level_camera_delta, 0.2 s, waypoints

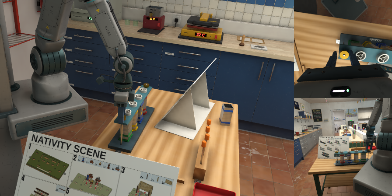R -55 562 943, 1 100 0, 6 0 100, 39. Base. Camera 714, 3 45 89, 100 -8 0

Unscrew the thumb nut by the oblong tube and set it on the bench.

R501501501500501500500 B500500500
